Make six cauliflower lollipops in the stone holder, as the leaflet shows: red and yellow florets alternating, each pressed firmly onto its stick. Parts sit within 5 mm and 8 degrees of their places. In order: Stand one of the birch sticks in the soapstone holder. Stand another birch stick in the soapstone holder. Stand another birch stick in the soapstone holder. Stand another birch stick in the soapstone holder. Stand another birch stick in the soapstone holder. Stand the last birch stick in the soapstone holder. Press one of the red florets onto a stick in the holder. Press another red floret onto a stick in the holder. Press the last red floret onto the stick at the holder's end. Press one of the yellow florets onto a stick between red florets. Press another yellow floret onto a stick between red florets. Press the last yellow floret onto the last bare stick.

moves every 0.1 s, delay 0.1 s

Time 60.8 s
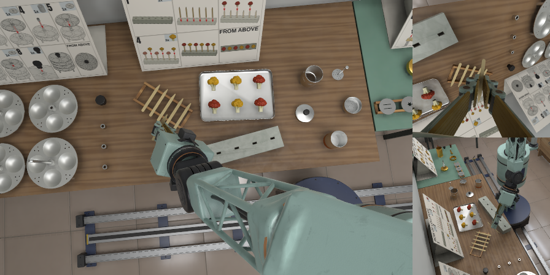C582 R469704287464580548413453514009e545529229

R509501477518496491500
R508502478517496490500
R507504480517496490500
R506505480517497490500
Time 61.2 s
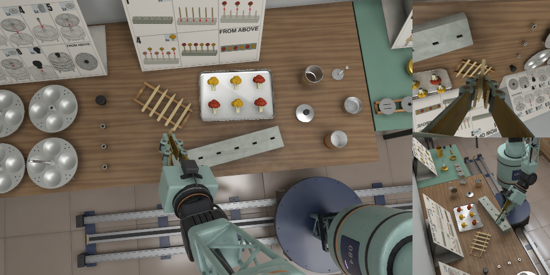C582 R474704278469570565407463496009e537533215

R506505480517497490500
R506506480517496490500
R506507481517496490500
R506509480516497491500
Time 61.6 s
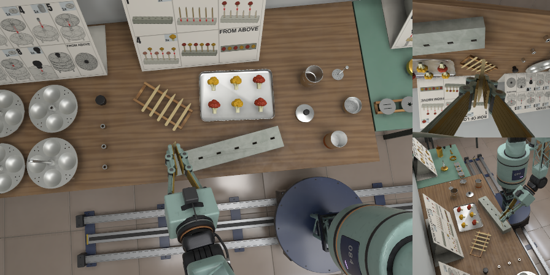C582 R479705270474556578404480482009e526542201

R505512481513497491500
R504515483510497492500
R503516488506498495500
R501514493503499497500
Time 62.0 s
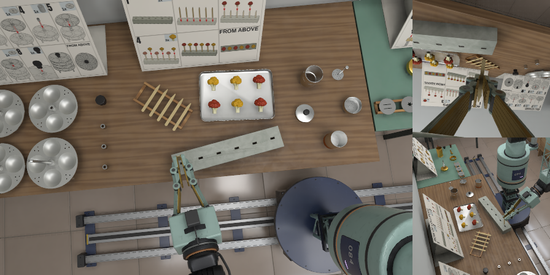C582 R482709262475544586403496474009e515554189

R500509498
R499504499
hold
hold
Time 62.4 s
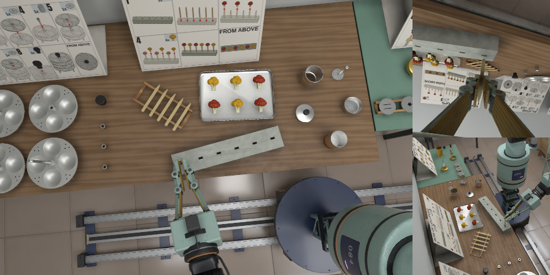C582 R482713260476542587404500473009e512559187

R500504500
R500507499
R500509499
R500508500
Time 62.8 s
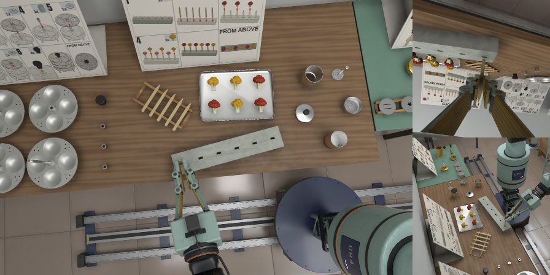C582 R482714260476543587404500473009e511560187

R500509500
R500510500
R500513500
R500516500
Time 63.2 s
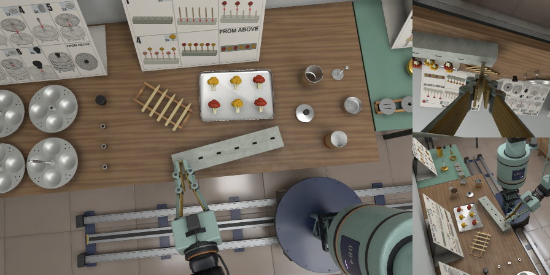C582 R483718260476542587404500473009e508564186

R499513500
R499508500
R500504500
hold
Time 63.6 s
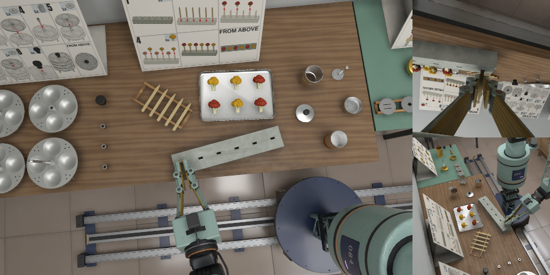C582 R482724260476542587404500474009e505570186

hold
R500500500
hold
hold
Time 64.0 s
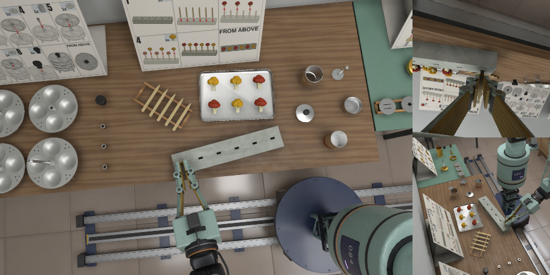C582 R482724260476542587404500473009e505570186

R500500500500500500500
R500500500500500500510
hold
hold
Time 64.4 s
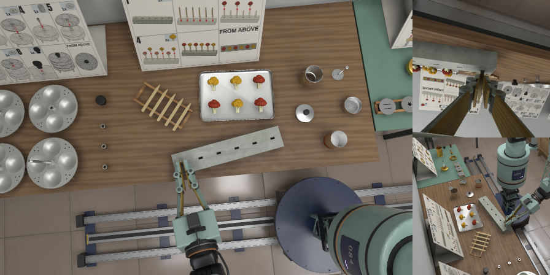C582 R482724260476542587404500473012e505570186

hold
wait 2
R501496496
R502490492499499500500
R502478490497499502500
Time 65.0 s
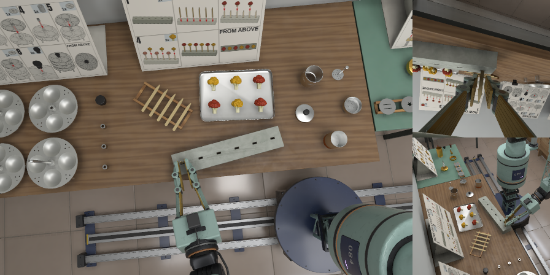C582 R483723260476542587404500473019e505569186

R502469493493500505500
R500468498488501507500
R499473503485502509500
R497478506484503509500
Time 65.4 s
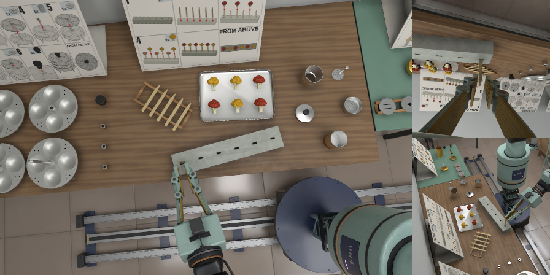C582 R483712256472549583404491473019e516553187

R496480508484504509500
R494483512484505509500
R493485515483505509500
R493487518483504508500
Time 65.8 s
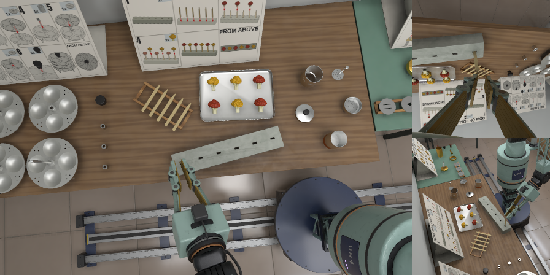C582 R481703260469562572405472483019e532535197

R492488520483504508500
R490491521483505508500
R490493522483505508500
R490496524483505507500
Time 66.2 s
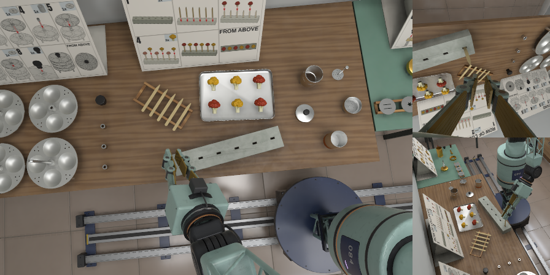C582 R478698268466574559409459499019e545525210

R490497526483505507500
R489499527482504506500
R489501528482504506500
R488503529482504505500
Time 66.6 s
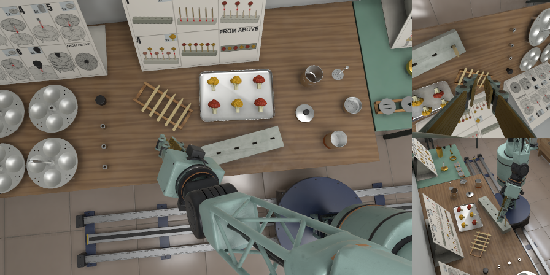C582 R473697278463583542414453518019e554522224

R487504529482504504500
R486505531481503503500
R485505531481503503500
R484505533481502501500
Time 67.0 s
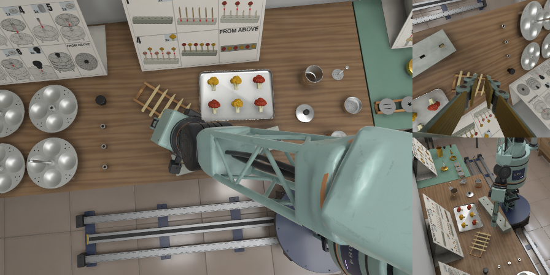C582 R469700290461589522418455536019e557525241

R483507533481501500500
R484513534481501499500
R485516533482500499500
R485519533482499497500
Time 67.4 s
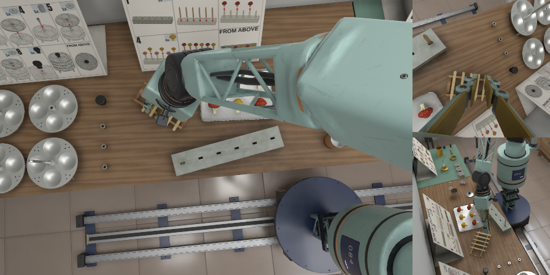C582 R462704304463593498419469549019e555535259

R486522533483499496500
R487526530484498495500
R489528526487498495500
R492529520491499495500
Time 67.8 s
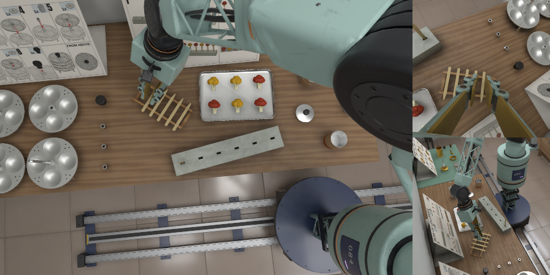C582 R457712317472592474416489553019e547557279

R494527513494499497500
R496521507
R498515503499500501500
R499506500
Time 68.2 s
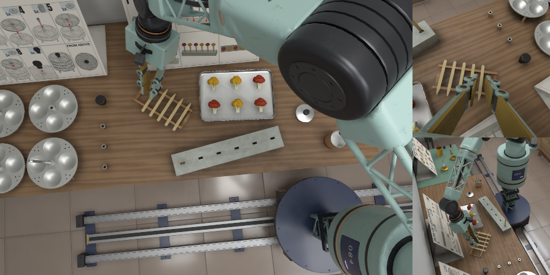C582 R454723324479591464415501552019e541575289

hold
R500501500
hold
hold
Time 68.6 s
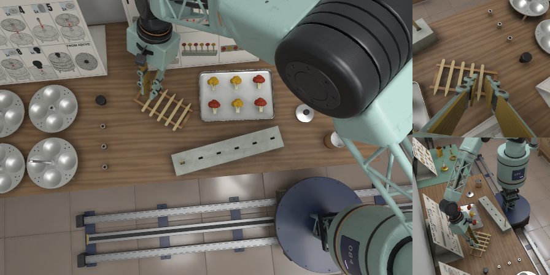C582 R454724324478590464415500552019e541576290

hold
R500506500
R500513500
R500520500
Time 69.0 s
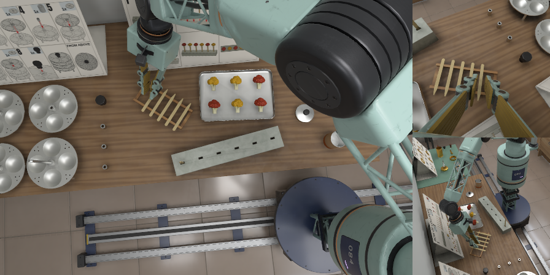C582 R454725324478590464415500552019e541576290

R500522500
R500518500
R500512500
hold
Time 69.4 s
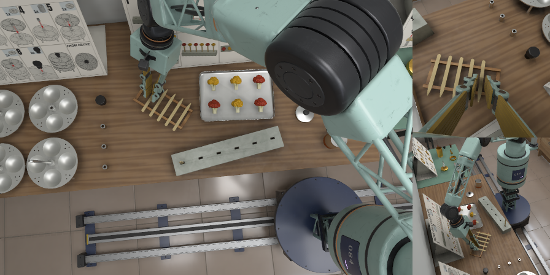C582 R454733324478590463415500552019e539582292

hold
hold
R500500500500500500488
hold
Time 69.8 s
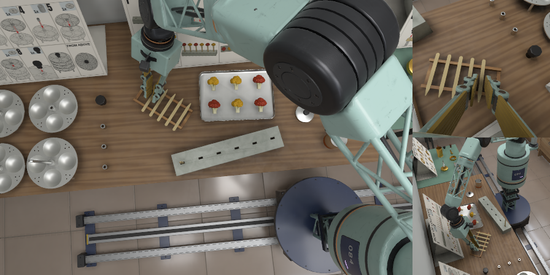C582 R454735324478590464415500552019e539582292

hold
hold
hold
hold
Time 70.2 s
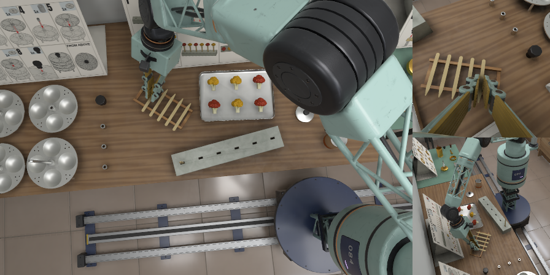C582 R454735324478590464415500552009e539582292

R500500500500500500497
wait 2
R500493500501500500500
R500485500502501501500
R503472495505502503500
R507465490508502505500
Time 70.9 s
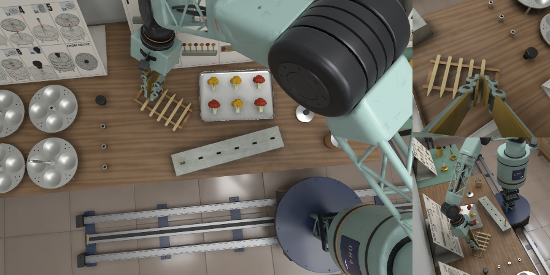C582 R454730324476591466415498553009e540579291

R511464484512502506500
R513472482514503506500
R515478478516503505500
R517479476518502504500
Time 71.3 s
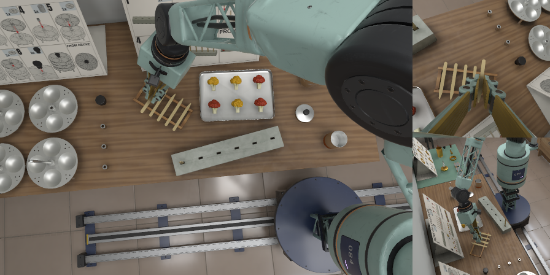C582 R460716316464592487419476554009e550550275

R517482474519501501500
R518486474519500499500
R517489473519499498500
R518491473519498497500
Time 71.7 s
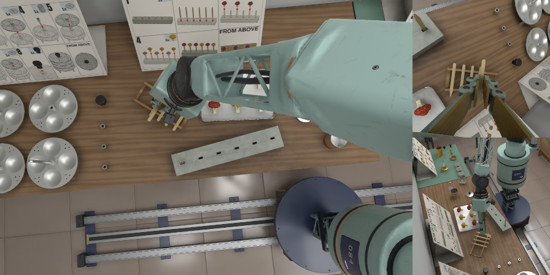C582 R467710307461592510421461547009e554537260

R517494473519497496500
R519499474519497495500
R522503475519497494500
R520502477518496493500
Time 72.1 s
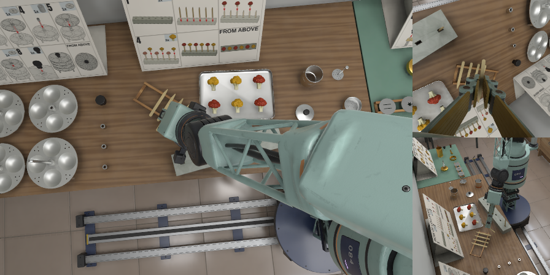C582 R474705296464587534417453532009e553528243

R517500478518496492500
R515500479518496492500
R514500478518496491500
R513501480518496491500
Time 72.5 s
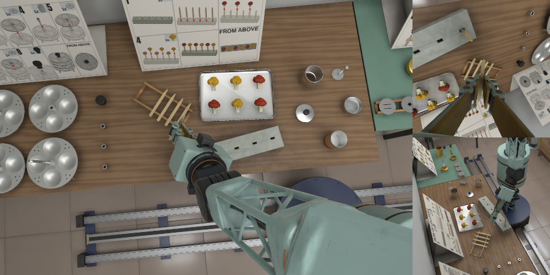C582 R482705287468578553412455513009e548527229

R512502480517496491500
R511503481517496491500
R510503481517496490500
R509504482517495490500
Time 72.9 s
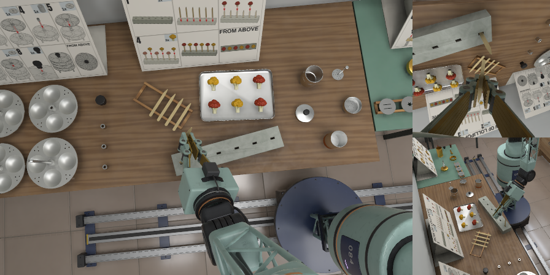C582 R488704278472567569406465496009e539532216

R509505483517495490500
R509506483516495490500
R509508482516496490500
R508510483515496490500
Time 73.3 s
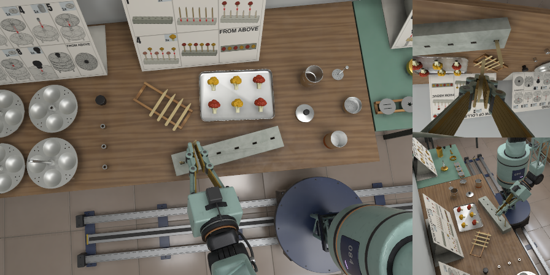C582 R493706271474554580403482482009e527541204

R507513483512496490500
R508515486509497492500
R505515490506498495500
R502513495503499497500
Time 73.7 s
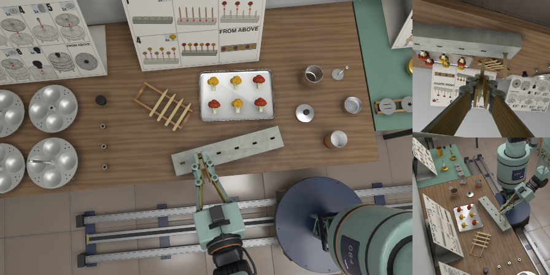C582 R497710265475544586404497474009e515554193

R500508498501500498500
hold
hold
hold
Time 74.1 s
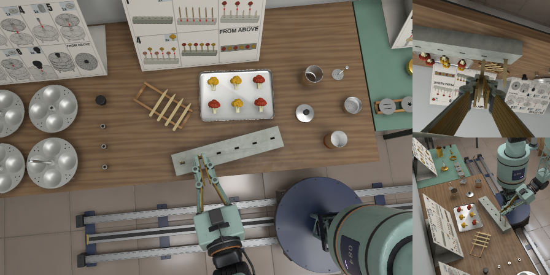C582 R497713264476542587404500473009e511559190

R500504500
R501507500
R500508500
R500508500
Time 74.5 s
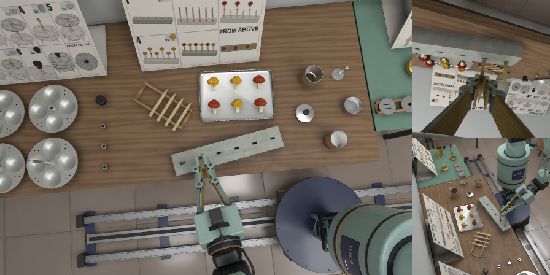C582 R497715264476543587404500473009e510561190

R500509500
R500510500
R500513500
R500515500
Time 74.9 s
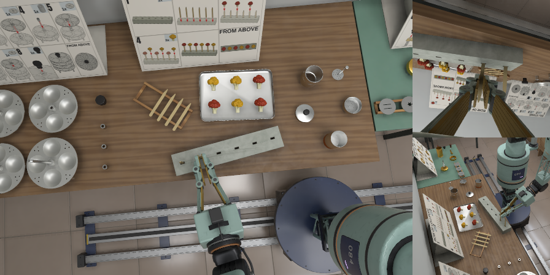C582 R497719264476543587404500473009e508565190

R500513500
R500509500
hold
R500501500499500500500
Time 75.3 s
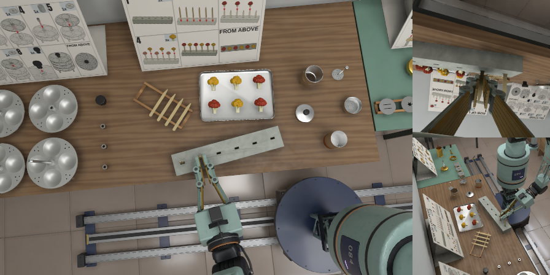C582 R497724264476542587404500473009e504571190

hold
hold
R500500500500500500500
hold
hold
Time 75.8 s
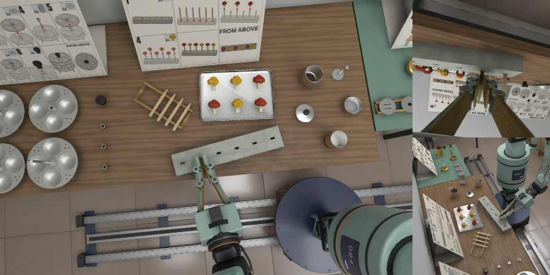C582 R497724264476542587404500473009e504571190

hold
R500500500500500500510
hold
hold
hold
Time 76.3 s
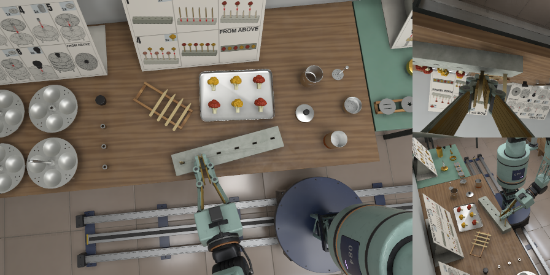C582 R497724264476542587404500474012e504571190

hold
hold
R501497497
R502492493
R503481488
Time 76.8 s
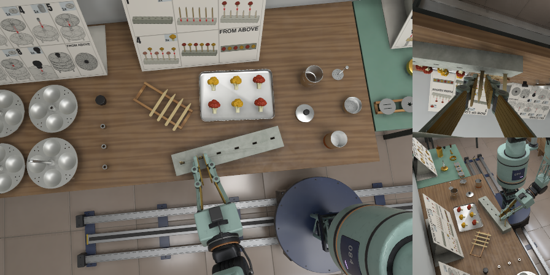C582 R498723264476542587404500473019e505570190

R504471486
R504462487
R503457490
R502457492
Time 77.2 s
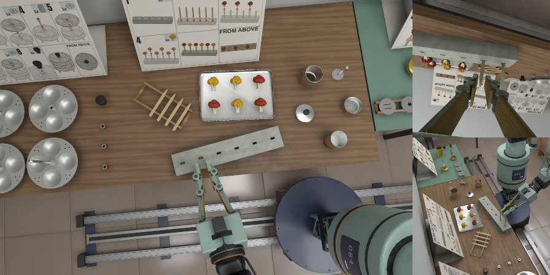C582 R499712258475543587404500473019e513558184

R502461493
R501468494
R501476495
R501484497
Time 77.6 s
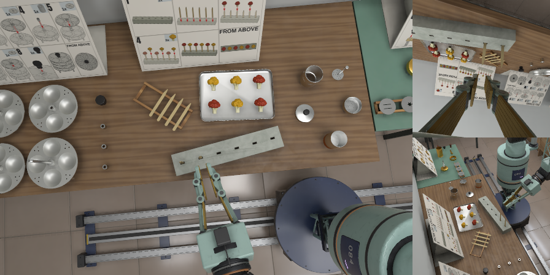C582 R500695255475543587404500473019e527540182

R500490499
hold
R500499500
hold
